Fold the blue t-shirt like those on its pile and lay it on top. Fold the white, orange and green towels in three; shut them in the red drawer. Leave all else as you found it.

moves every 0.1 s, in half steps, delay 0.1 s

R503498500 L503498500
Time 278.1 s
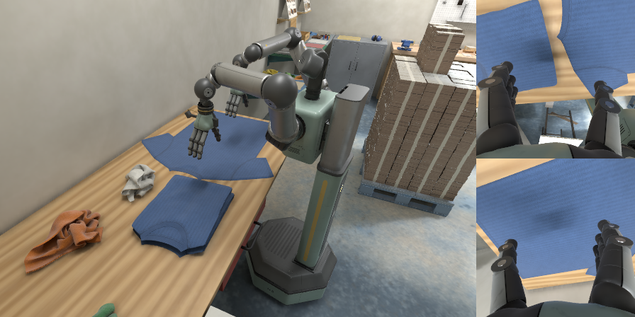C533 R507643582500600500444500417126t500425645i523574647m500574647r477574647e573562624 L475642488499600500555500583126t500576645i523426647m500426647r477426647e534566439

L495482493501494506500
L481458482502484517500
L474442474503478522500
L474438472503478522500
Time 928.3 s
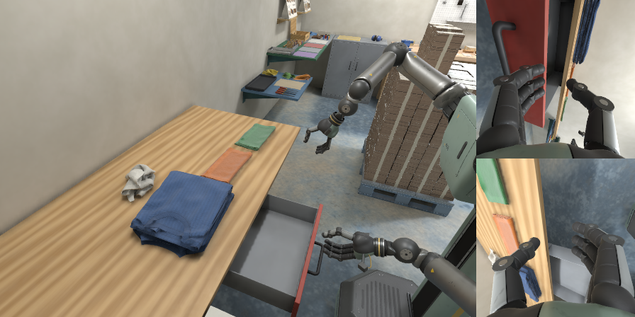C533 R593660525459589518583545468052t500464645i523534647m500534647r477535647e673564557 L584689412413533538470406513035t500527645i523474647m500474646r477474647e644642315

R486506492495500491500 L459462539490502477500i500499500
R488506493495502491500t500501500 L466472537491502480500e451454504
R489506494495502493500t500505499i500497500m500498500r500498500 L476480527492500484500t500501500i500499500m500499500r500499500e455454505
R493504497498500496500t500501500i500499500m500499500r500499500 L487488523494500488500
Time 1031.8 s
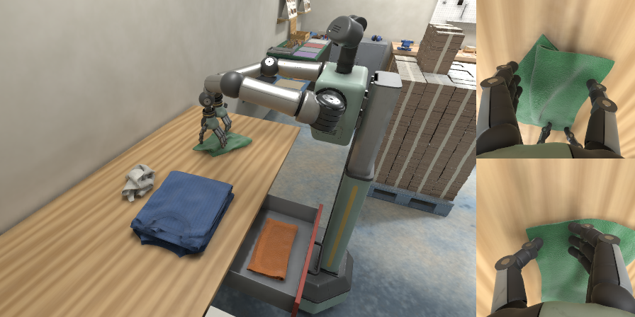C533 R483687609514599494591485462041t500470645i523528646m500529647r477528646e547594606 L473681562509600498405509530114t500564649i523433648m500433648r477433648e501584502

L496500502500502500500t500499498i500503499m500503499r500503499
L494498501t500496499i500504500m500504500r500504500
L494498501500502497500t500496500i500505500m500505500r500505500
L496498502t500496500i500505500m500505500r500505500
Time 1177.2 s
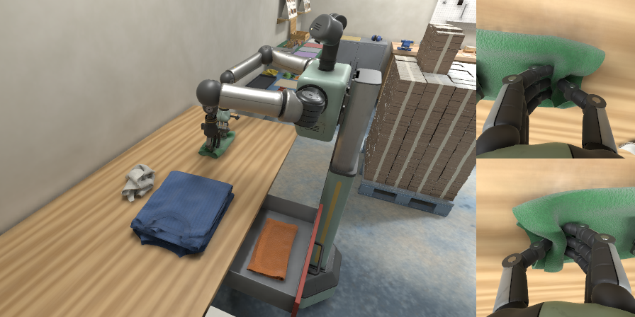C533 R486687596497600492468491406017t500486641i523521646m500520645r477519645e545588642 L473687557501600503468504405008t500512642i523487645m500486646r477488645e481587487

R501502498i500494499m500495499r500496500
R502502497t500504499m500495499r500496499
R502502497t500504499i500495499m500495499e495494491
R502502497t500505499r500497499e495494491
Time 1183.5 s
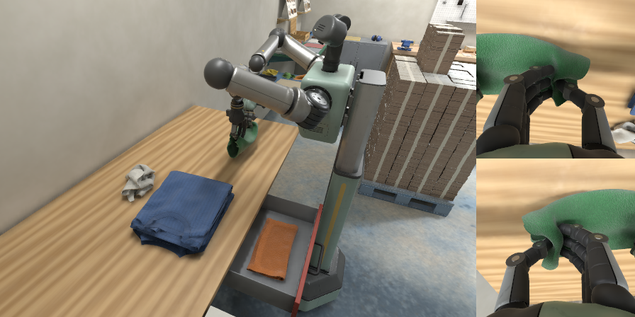C533 R522662579499600495460495408009t500489643i523513646m500516647r477511646e562566641 L507662543502600503460503408006t500510643i523489645m500486646r477490645e493566472

B445516499
B441517500
B439518499
B439518499
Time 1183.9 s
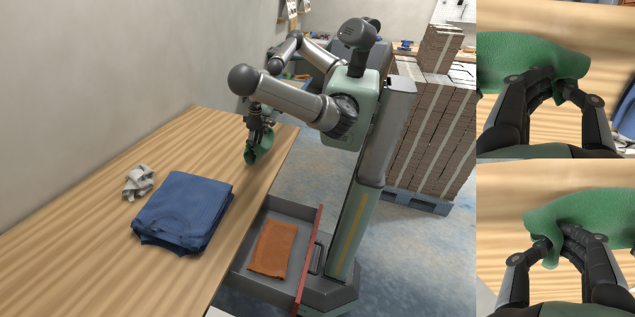C533 R542662563498600496460495408009t500489643i523513646m500516647r477511646e581566625 L527661527501600503460503408006t500510643i523489645m500486646r477490645e512566457

B440518499
B445516500
B451514500
B459512499
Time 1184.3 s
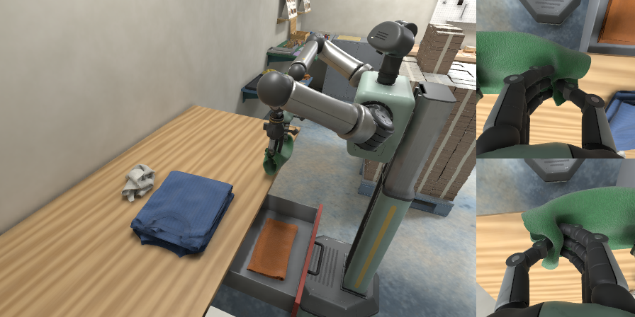C533 R564662545498600496460495408009t500489643i523513646m500516647r477511646e602566607 L548661509501600503460504408006t500510642i523489645m500486646r477490645e532566439

B468509499
B479506500
B490503500
B498504500
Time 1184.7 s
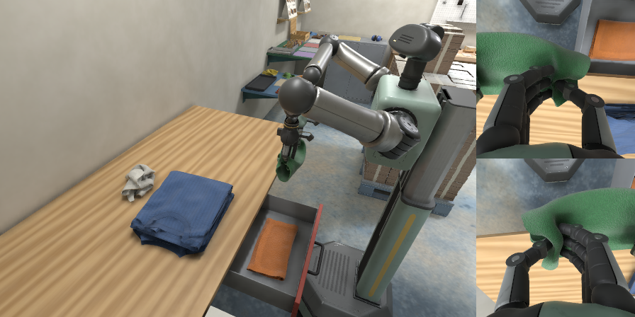C533 R575662535498600496460496409009t500489643i523513646m500516647r477511646e614566597 L559661499501600503460504408006t500510642i523489645m500486646r477490645e544566430

B501511500
B500522500
B499533500
B499542501
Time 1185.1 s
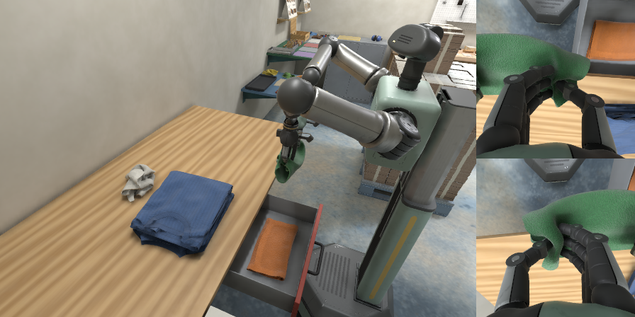C533 R573662533498600495460495409009t500489643i523513646m500516647r477511646e613566593 L557662497502600502460503408006t500510643i523489645m500486646r477490645e542566425

B499550501
B500556501
B500561500
B500563500
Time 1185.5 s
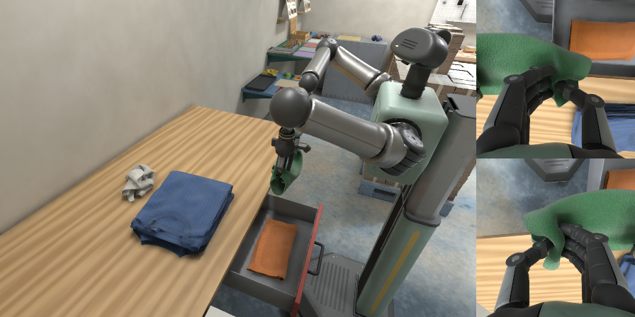C533 R565662511498600496460495408009t500489643i523513646m500516647r477511646e604566573 L549661475501600503460503408006t500510643i523489645m500486646r477490645e534566405

B500566501
B500566501
B499565501
B499562501
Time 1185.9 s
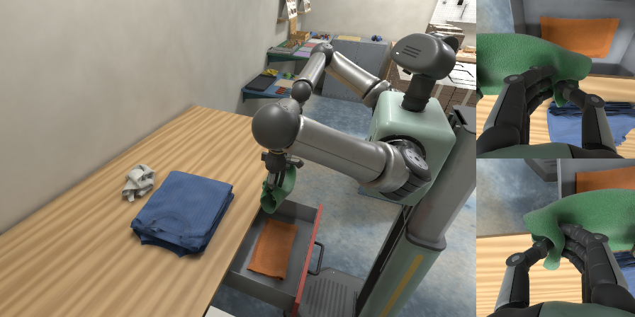C533 R553662485498600496460495408009t500489643i523513646m500516647r477511646e592566547 L537661449502600503460503408006t500510643i523489645m500486646r477490645e523566379

B500555500
L503498502499500502500 B500548500
B500542501
B500533501
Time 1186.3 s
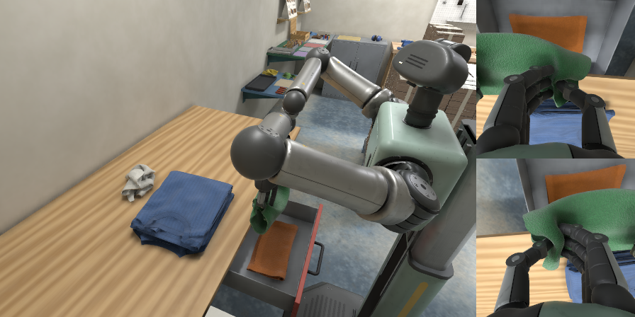C533 R543662461498600496460496408009t500489643i523513646m500516647r477511646e582566524 L527661425501600503460504408006t500510642i523489645m500486646r477490645e513566356

B500523500
B500512500
hold
R505500507499500502500
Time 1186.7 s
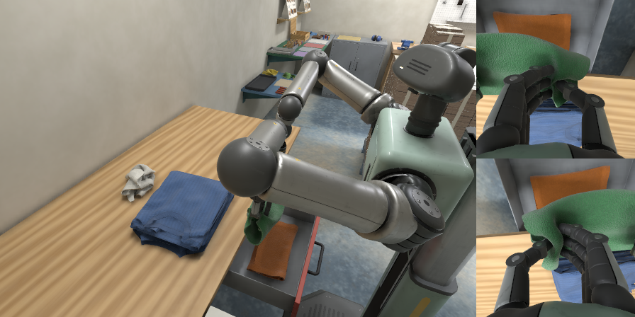C533 R538662451498600496460496408009t500489643i523513646m500516647r477511646e577566514 L522661415501600503460503408006t500510643i523489645m500486646r477490645e508566346

hold
R501498498
hold
hold
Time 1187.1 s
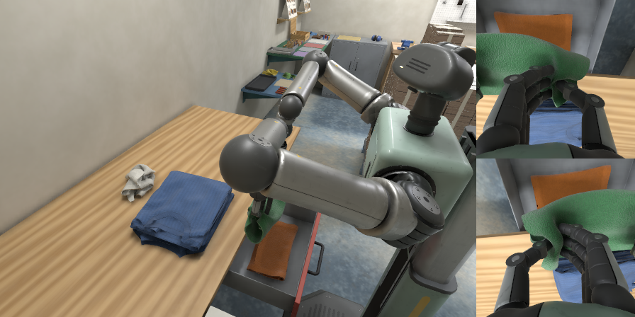C533 R539662452498600495460495408009t500489643i523513646m500516647r477511646e578566514 L523661416501600503460503408006t500510643i523489645m500486646r477490645e508566346

hold
hold
hold
R524508496 L524508496
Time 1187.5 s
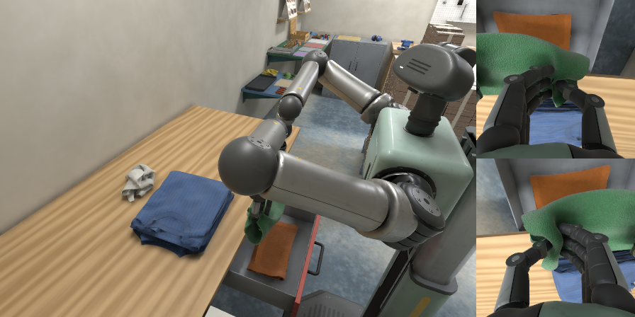C533 R538662451498600496461495408009t500489643i523513646m500516647r477511646e577566514 L523661415501600503461503408006t500510643i523489645m500486646r477490645e508566346

R543518491500498500500 L543518491500498500500
R549526490 L548526487
R544532489 L544532489
R536538490 L536538490
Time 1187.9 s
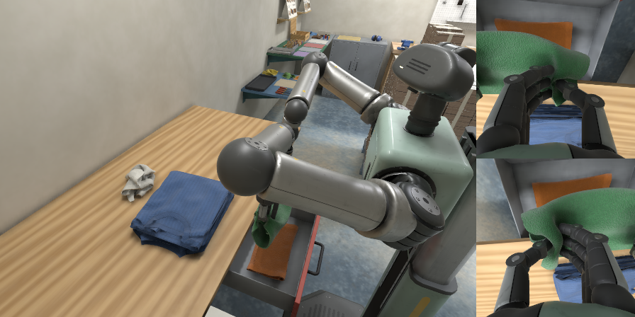C533 R545666450498600495461495408009t500489643i523513646m500516647r477511646e578568515 L530665414501600503461503408007t500510643i523489645m500486646r477490645e507568347

R529544492 L530544491
R523548493 L523546490
R518548494e485530496 L519548492e490526515
R512550494e484530495 L514550496
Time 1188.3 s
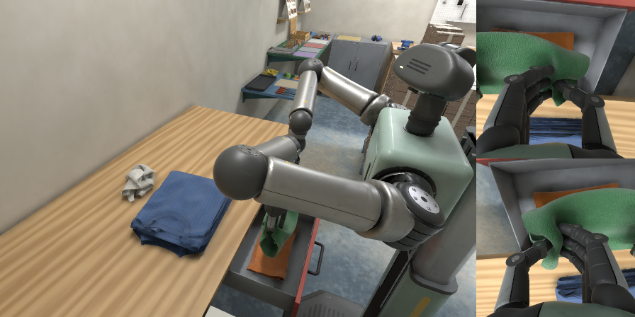C533 R551674449498600495461495408009t500489643i523513646m500516647r477511646e575574515 L536674413501600503461503408007t500510643i523489645m500486646r477490645e505574351

R510552497e485536496 L508552496
R506552499e487538497 L504552498
R503552500500498500500e487538494 L504552498
R504554498 L504552498
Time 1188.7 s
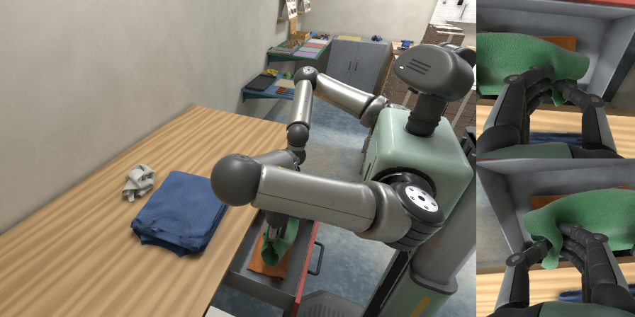C533 R553687448498600495461495408009t500489643i523513646m500516647r477511646e571582514 L538687412501600503461503408007t500510643i523489645m500486646r477490645e504581355

R504550498 L503548500
R503528500 L501528498
hold
hold
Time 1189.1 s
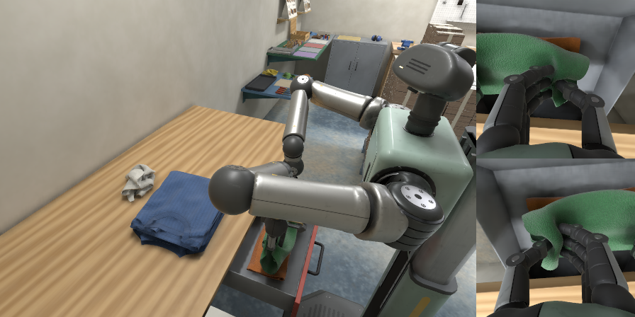C533 R553697448498600495462495408009t500489643i523513646m500516647r477511646e569589513 L538697412501600502461503408007t500510643i523489645m500486646r477490645e503589357

L503498500
hold
hold
L500498500
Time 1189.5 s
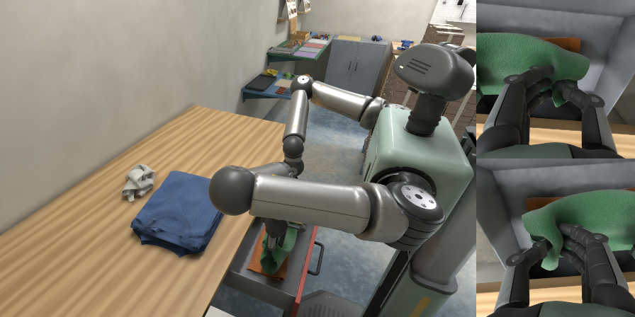C533 R553697448498600495462495408009t500489643i523513646m500516647r477511646e569589513 L538697412501600503461503408007t500510643i523489645m500486646r477490645e503589357

R500500500
hold
hold
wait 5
R502508501 L501510498
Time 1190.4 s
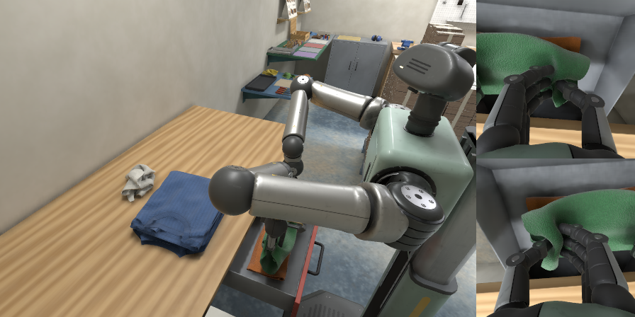C533 R553697448498600495462495408009t500489643i523513646m500516647r477511646e569589513 L538697412501600503461503408007t500510643i523489645m500486646r477490645e503589357

R502518501 L501520498
R503524500 L501524498
R503524500 L501522498
R503522500 L503522500
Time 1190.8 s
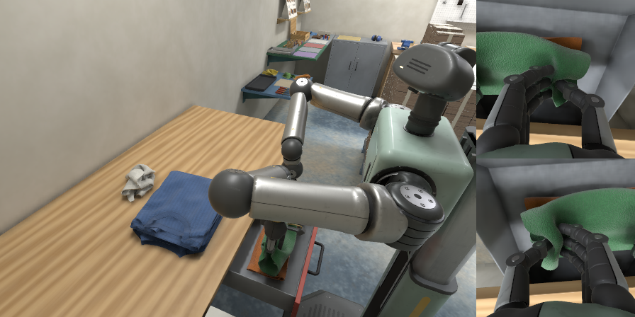C533 R553701448498600495462495408009t500489643i523513646m500516647r477511646e569592513 L538700412501600502461503408007t500510643i523489645m500486646r477490645e502592357

R502522501 L503522500
R502522501 L501522498
R502522501 L501522498
R503522500 L501522498
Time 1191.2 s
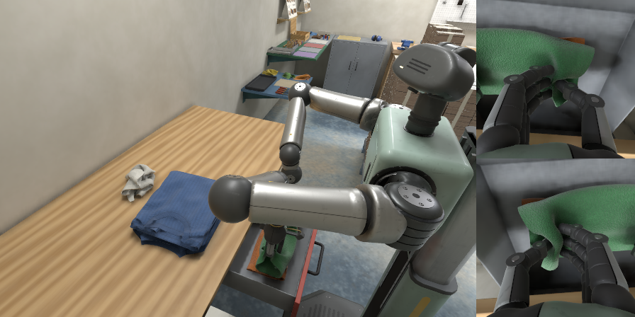C533 R553706448498600495462495408009t500489643i523513646m500516647r477511646e568596513 L538706411501600503461503408007t500510643i523489645m500486646r477490645e502596358

R503524500 L501524498
R502522501e497512498 L501522498e502510507
R503522502e498512499 L503522500
R503522500e498516496 L501522498
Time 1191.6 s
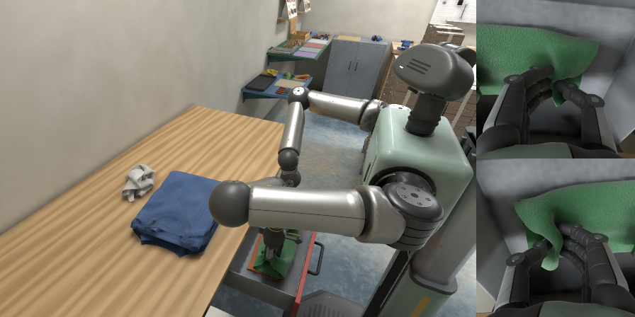C533 R553712448498600495462495408009t500489643i523513646m500516647r477511646e568600512 L538711411501600502461503408007t500510643i523489645m500486646r477490645e502599359

R503522500e498516499 L501520498
R502512501 L501512498
R503504500
hold
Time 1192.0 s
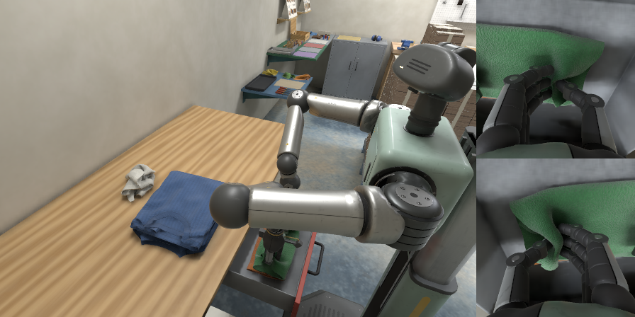C533 R553716448498600495462495408009t500489643i523513646m500516647r477511645e567603512 L538715411501600503461503408006t500510642i523489645m500486646r477490645e502602360

hold
R502506501504500498500i500496499 L500506497497500500500t500494498
R502508501508500496500t500502499i500499500m500496498r500501500 L500510497496500502500t500499500i500500501m500503499r500499500
R503506502t500495501i500502501m500500499r500504501 L501508496496500502500t500506502i500496501m500499500r500495501
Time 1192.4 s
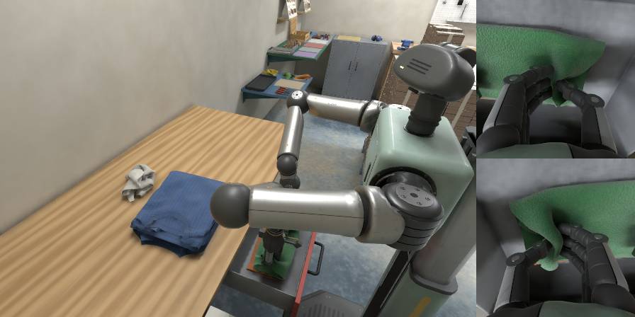C533 R553717448499600497462497408009t500489643i523513646m500516647r477511645e567603511 L538716411501600502461502408006t500510643i523489645m500486646r477490645e502602360

R503504505t500494502i500503501r500505502 L499504494t500507502i500496501
R505504507500500500500t500491502i500506501m500503500r500508502 L499502494500500500500t500511502i500494501m500497500r500492502
R505504507497500500500i500504500m500501500 L499502494503500500500t500508502i500496501m500499500r500495502
R505504504t500491500i500507500m500504500r500511501 L499502494t500510501i500493501m500497500r500491502
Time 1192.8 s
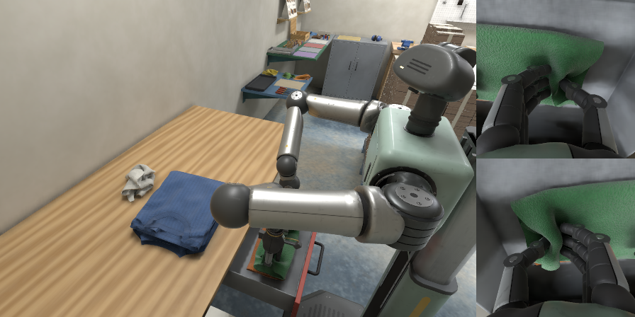C533 R554717449499600498462498408019t500482645i523517647m500518646r477515646e566603510 L537717410500600501461501408018t500517645i523484646m500482647r477485646e503603361

R505504504499500502500t500497500i500504500m500502500r500508501 L499502494501500498500t500505500i500495500m500499500r500493501
R505504504499500502500t500497500i500507501m500505501r500511501 L499502494t500505500i500492500m500497500r500490501
R505502504497500500500i500506501m500504501r500509501 L501502496503500500500t500500499i500494501m500499500
R503502505497500500500t500496500i500509501m500507501r500511500 L501502496t500503500i500492501m500497500r500490501
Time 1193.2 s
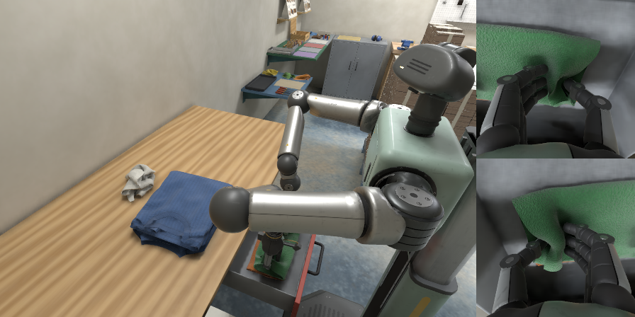C533 R554717450498600496462496408027t500477645i523521646m500521646r477521646e568603512 L537717409501600502461502408028t500523645i523479646m500478647r477480647e502603358

R503504505497500500500t500498500i500507501m500504501r500508501 Lt500502500m500498499r500492500
R505504504t500495500i500509500m500506500r500510500 L501502496t500505500i500491500m500496499r500491500
R505502504i500506500m500503500r500507500 Lt500503500i500493500m500498499r500494500
R505502504t500491500i500509500m500506500r500509500 L500500497t500505500i500491500m500496500r500492500
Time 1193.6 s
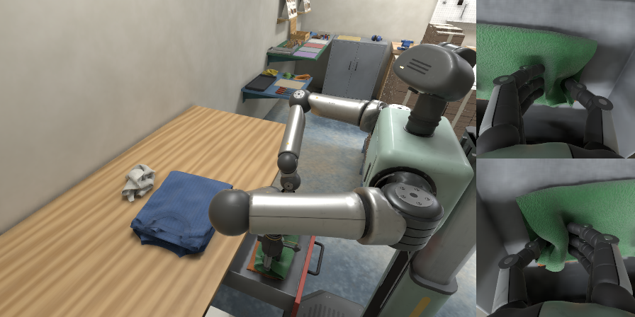C533 R554717451498600494462494408037t500474645i523528646m500529647r477529646e570603515 L536717408501600503462503408035t500526645i523474646m500473646r477472646e502603356

R505502504503500500500t500493499i500506500m500503500r500506500 L501500496
R505502504t500490499i500509500m500505500r500507500 L501500496t500505500i500492501m500496500r500492500
R505500504t500492500m500504500 Li500493501m500497500
R505500504t500491500i500509501m500506500r500507501 L501502498t500504500i500493501m500496500r500494500
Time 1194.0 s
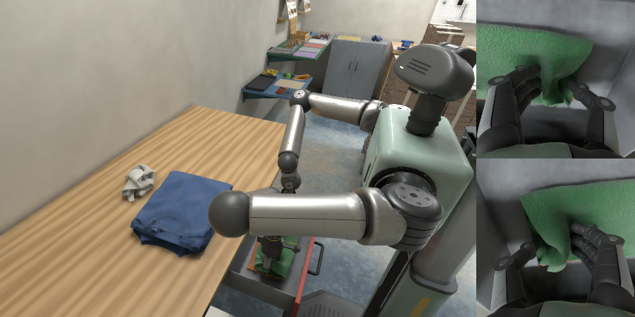C533 R555717452498600495462495408050t500466644i523534646m500534647r477535646e570603515 L536717407501600503461503408044t500530645i523468646m500468646r477467646e502603355

R505502504i500509501m500506500r500507501 L500502497t500504500i500493500m500497500r500495500
R505502504501500498500t500497501i500509501m500506500r500507501 L501500496t500504500i500493500m500496500r500494500
Rt500500501r500505500 Lr500495501
R503500500t500504500i500499500m500498500r500499500 L501500498i500496500r500497501
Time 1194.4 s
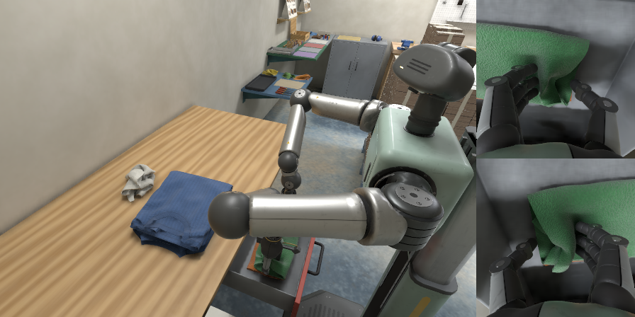C533 R555717454498600495462495408063t500460645i523541647m500540646r477541647e571603516 L536717407501600503461503408052t500534645i523463646m500464646r477463646e502603354

Rt500510499i500493500m500493500r500494500 Li500498501
Rt500514497i500490499m500490499r500491499 Lt500496499i500501500m500501500r500501500
Ri500491499m500491499r500491499 Lt500491499i500504500m500505500r500504500
Rt500507499i500493500m500493500r500493500 Lt500486497i500507499m500507499r500507499
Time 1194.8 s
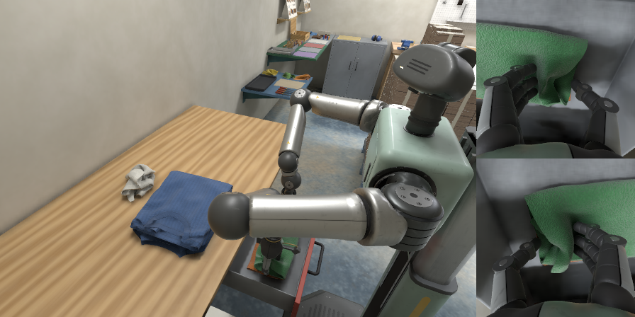C533 R555717453498600495462495408048t500469644i523535646m500535646r477536646e571603516 L535717406501600503461503408053t500534644i523462646m500463646r477462646e502603353

Ri500494500m500494500r500494500 L503502500497500500500m500507500
Rt500500501i500496500m500496500r500496500 Lt500494499i500506500m500506500r500506500
Rt500499501m500496500r500496500 Lt500499500
Rt500498501i500497500 Lt500502501
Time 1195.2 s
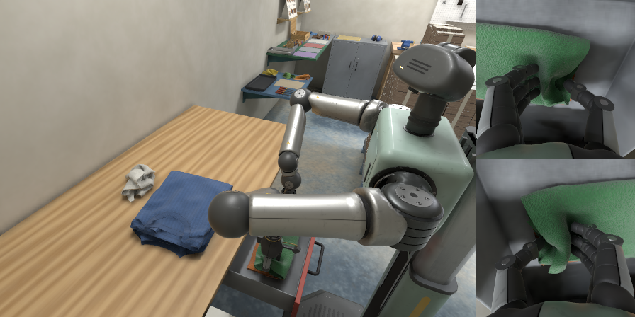C533 R555717453498600495462495408042t500473644i523532646m500532646r477533646e571603516 L536717407501600503461503408038t500523643i523466646m500467646r477467646e502603354

Rt500498501m500497500 Lt500503502
Ri500498500r500497500 Li500503500m500503500r500502500
Rt500498501m500498500 Lt500503501
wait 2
R499494502t500498500m500499500r500498500 L500494500500500500500t500502500i500502500r500501500
R494480498r500497500 L501480506t500503501i500503500r500502500
R491470495t500496500i500501500m500501500r500499500 L500470510502500501500t500507501i500501500m500500501r500499500
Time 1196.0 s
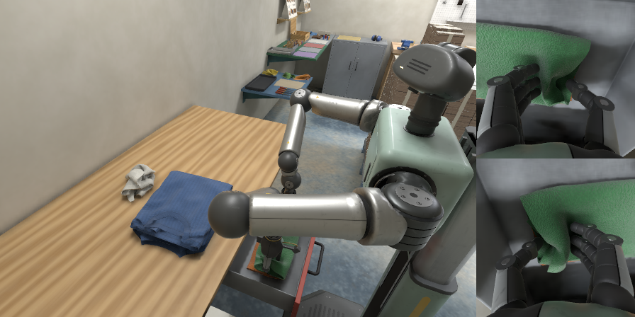C533 R555717453498600495462495408044t500470645i523532646m500532647r477533647e571603516 L536716407501600503462503408042t500527644i523466647m500467646r477468647e502602354

R488466493t500498500i500499500m500499500r500498500 L499468514503500500500t500504500i500503500m500502500r500502500
R489470491496500502500t500499500e497476500 L500472513504500498500t500504500i500502500m500501500r500501500
R492480494495500503500i500500501m500499500r500499500e507484508 L501482511505500497500t500499500i500501500m500501500r500501500
R494486495492500504500t500503500i500497500m500497500r500497500 L501486511507500498500i500503500m500503500r500503500
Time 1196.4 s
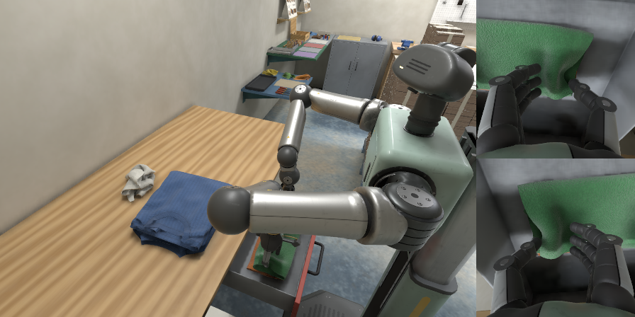C533 R553710452498600494462494408046t500468645i523531646m500531647r477531647e570598516 L535710410502600505462506408045t500531645i523469647m500469647r477469647e502598353

R493488492492500504500i500499500m500499500r500499500 L498488512508500496500t500497500i500501500m500501500r500501500
R492486494492500504500t500507499i500497499m500497499r500497499 L498488512508500496500t500494499i500504500m500504500r500503500
R492486494492500504500t500502500i500497500m500497500r500497500 L500488510508500496500t500497500
R495488493492500504500t500504500i500495500m500495500r500495500 L503488510510500497500t500496500i500505500m500505500r500505500
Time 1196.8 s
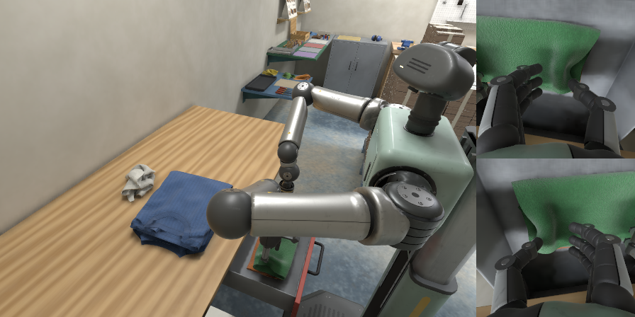C533 R551707451495599489462488408041t500470645i523529646m500529646r477529646e573597519 L535708412505599511462512408040t500529645i523471647m500471647r477470647e502597349

R495488493493500502500t500504500 L500488510508500499500t500497500i500505500m500505500r500505500
R493494492493500502500i500495500m500496500r500496500 L500496510507500498500t500496500i500505500m500505500r500505500
R493504492492500504500t500501500i500499500m500499500r500499500 L501506511505500497500t500499500i500501500m500501500r500501500
R497514495t500504499i500498500m500498500r500498500 L502514507505500497500t500495499i500502499m500502499r500502499
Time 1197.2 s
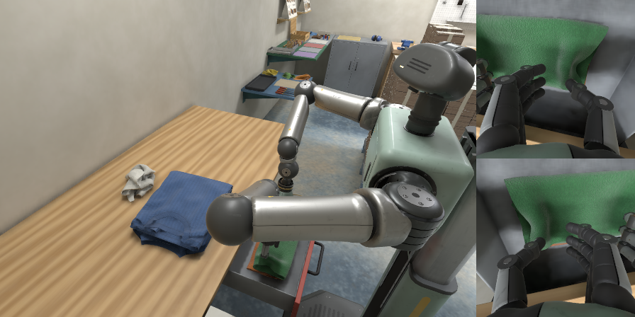C533 R549705449493598483462482409032t500475645i523524646m500525646r477525646e576597521 L535706415507598517462518409031t500525645i523476647m500477647r477476647e502598345

R498518499496500502500t500502500i500498500m500498500r500498500 L502516504504500498500t500499500i500502500m500502500r500501500
R501518498t500503500m500499500r500499500 L503516500503500500500t500499500i500501500m500501500
R503518500t500507498i500496499m500496499r500496499 L503516500t500495499i500503500m500503500r500503500
R503516500t500499500i500501500m500501500r500501500 L502516501t500500501i500501500m500501500r500501500e499510504
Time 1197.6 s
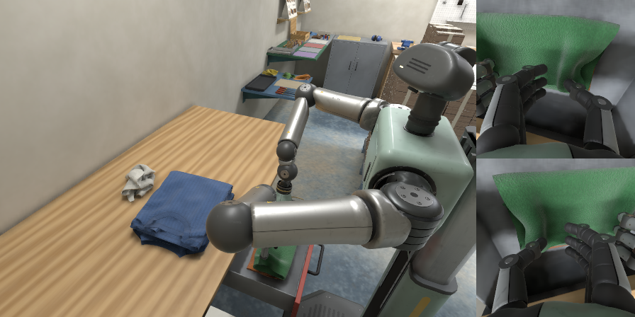C533 R548709448492598480463478410028t500477644i523522646m500523646r477523646e577600523 L535709416508598519462521410027t500523644i523478646m500478646r477477646e502601344

R502518501t500503500i500498500m500498500r500498500e498508499 L503516500t500499500m500501500e498506506
R503518502t500498502i500500501m500500501r500500501 L501514498t500502501m500499500r500501500
R505516504t500502500i500499500m500499500r500499500 L501514496
R505514507t500498501 L499514492
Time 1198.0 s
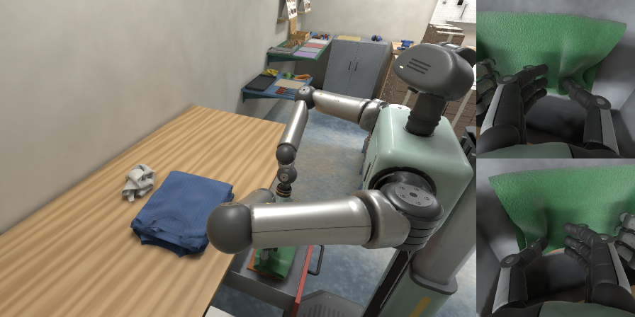C533 R548713449492598480463478410024t500479644i523521646m500521646r477521646e577602522 L535713416508598520462521410024t500521644i523480646m500480646r477478646e502603345

R507510511 L496510489t500502500
R507508513t500496501i500501500 L496506486t500503501
R509504515 L495504483
R510502516t500495501 L495502481
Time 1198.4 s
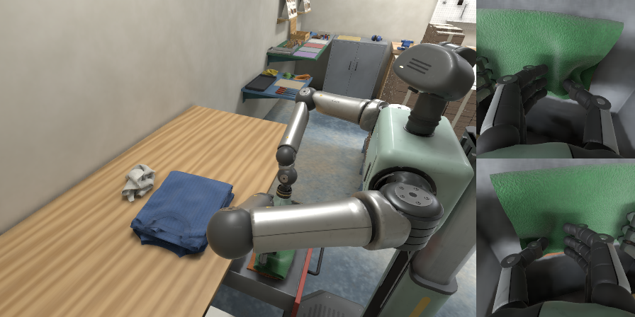C533 R549715451492598480463478410023t500480644i523520646m500521646r477521646e578604524 L534715414508598520462521410024t500521644i523480646m500479646r477479646e502604343

R510500516 L495500481t500504501
R508500516t500494501 L494500482
R509502517t500493502 L494500482t500504501
R509502517t500492502 L494500482
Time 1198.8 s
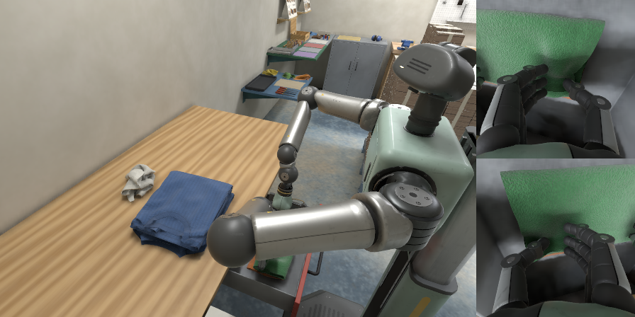C533 R550716454492598480463478410022t500481644i523521646m500521646r477521646e581604526 L532715410508598520462521410025t500522644i523479646m500479646r477479646e503604338

R509500517t500491502 L494500482t500504501
R507500513500500500500t500490503 L496500486
Lt500499500
Rt500491503 L501498498
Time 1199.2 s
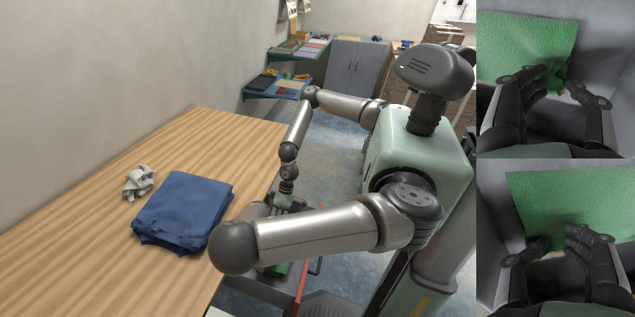C533 R552716457491598480463478410024t500480644i523522646m500521646r477521646e584604528 L531715406508598520462521410029t500525645i523477647m500478646r477479646e504604334

Rt500491502 L503498500500500500500i500504499
Rt500491502 Li500505499
hold
Li500506499
R503494502t500490502m500501500r500501500 L500494500i500505499r500499500
R502478501503500500500 L502478501499500502500
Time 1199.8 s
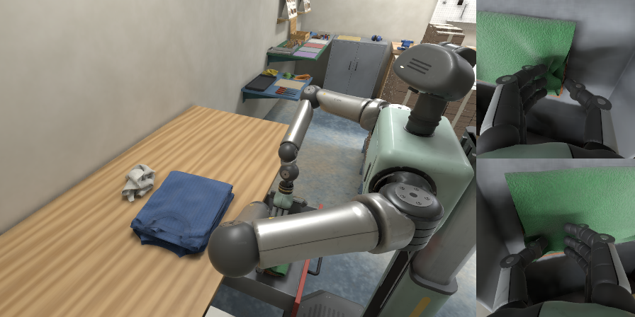C533 R552716457491597479463478410025t500478645i523521646m500521646r477521646e584604528 L531715406508598520462522410028t500524645i523477647m500478646r477479646e504604334

R500464497504500498500t500489502i500501500m500502500r500502500e485470490 L503464502496500502500t500501499i500502499m500499500r500498500e497470513
R499458494507500498500 L503462502492500504500
R499456494508500496500i500502500m500502500r500502500 L505466504492500504500t500502500i500496500m500498500r500498500
R503456493508500496500t500504499i500502500 L509470505492500504500m500498500
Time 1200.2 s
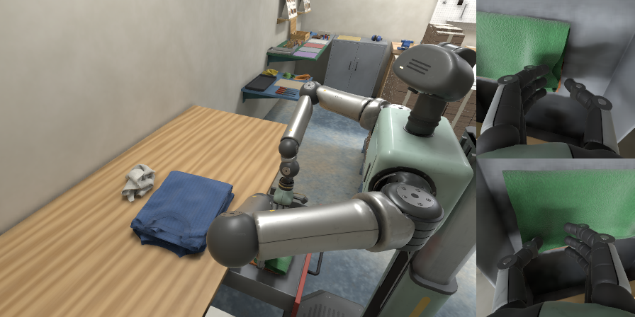C533 R551709456493598483462481409036t500469647i523522646m500522646r477522646e582598527 L531709407507598517462518409028t500524645i523481646m500478646r477478646e503598336

R503456493510500497500i500503500m500502500r500502500 L512472504492500504500t500502500i500495500m500497500r500498500
R506456492510500497500i500502500 L512474507492500504500t500502500i500497500m500498500
R506464492508500496500t500503499 L511482506492500504500
R504480495t500502499 L506490502
